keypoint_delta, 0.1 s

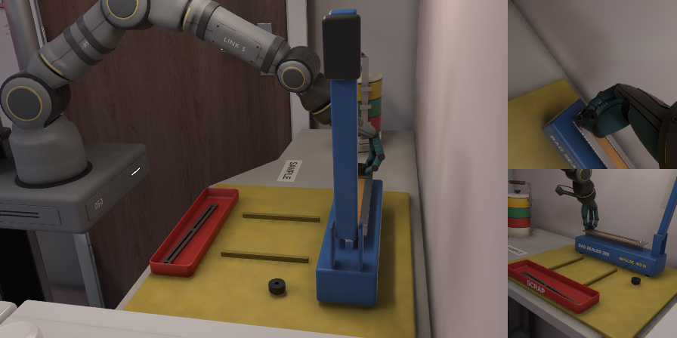R 167 381 889, -2 100 0, 100 2 -6, 15, tips 15 27 103, 18 53 104, 2 56 105. Base. Camera 491, -3 39 92, 100 7 0

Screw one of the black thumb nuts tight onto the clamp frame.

R499498497522501511484500490t501530485i499484494m501487495 B500500500
